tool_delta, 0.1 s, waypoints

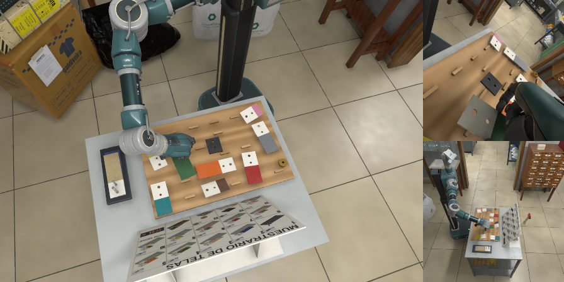R -84 860 363, -3 100 -3, 91 4 42, 28, tips 16 18 107, 16 77 108, 6 45 63, -10 41 57, -22 41 51. Base. Camera 946, 3 90 43, 100 -3 0

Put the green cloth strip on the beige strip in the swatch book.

R500479476512494462485t500511497i502489496m500499500r500500500l500500500 B500500500
